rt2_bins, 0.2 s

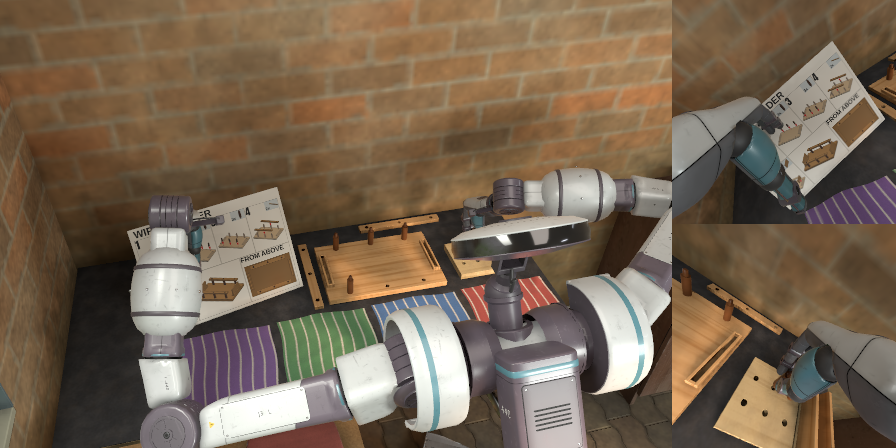R 671 -186 89, 0 0 -100, 100 0 0, 8, tips 21 45 153, 30 72 154, 6 74 155. L 593 613 247, 0 0 -100, -100 0 0, 119, tips 21 14 152, 30 -130 154, 6 -130 154. Base. Camera -582 509 1261, 76 -17 -63, -22 -97 -1

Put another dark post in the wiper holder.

0 124 146 136 128 128 128 255 128 128 128 128 128 128 128 128 128 128 128 128 128 128 128 0 128 128 128 128 128 128 128 128 128 128 128 128
